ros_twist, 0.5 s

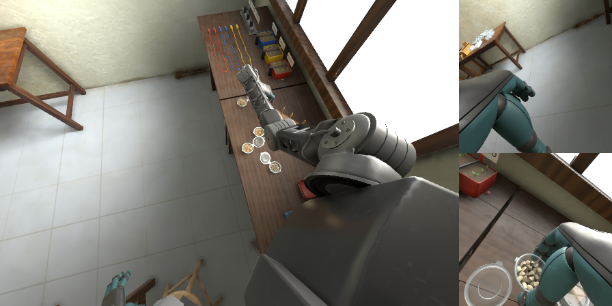R 328 -698 72, 1 0 -100, -83 -56 -1, 52, tips 17 10 124, 21 79 126, 4 75 125, -13 104 120. L 362 299 169, 1 0 -100, -90 43 0, 96, tips 15 12 123, 21 -106 124, 4 -106 125, -13 -107 122. Base. Camera 186 -49 859, 17 -32 -93, -88 -47 0

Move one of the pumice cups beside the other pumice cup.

right_twist: {linear: {x: -0.001, y: 0.000, z: 0.003}, angular: {x: 0.00, y: 0.00, z: 0.00}}
right_gripper: {position: 0.050}
right_thumb: {thumb_x: 0.000, thumb_y: 0.000, thumb_z: 0.000}
right_index: {index_x: 0.000, index_y: 0.000, index_z: 0.000}
right_middle: {middle_x: 0.000, middle_y: 0.000, middle_z: 0.000}
right_ring: {ring_x: 0.000, ring_y: 0.000, ring_z: 0.000}
left_twist: {linear: {x: 0.000, y: 0.000, z: 0.000}, angular: {x: 0.00, y: 0.00, z: 0.00}}
left_gripper: {position: 0.096}
left_thumb: {thumb_x: 0.000, thumb_y: 0.000, thumb_z: 0.000}
left_index: {index_x: 0.000, index_y: 0.000, index_z: 0.000}
left_middle: {middle_x: 0.000, middle_y: 0.000, middle_z: 0.000}
left_ring: {ring_x: 0.000, ring_y: 0.000, ring_z: 0.000}
cmd_vel: {linear: {x: 0.000, y: 0.000}, angular: {z: 0.000}}
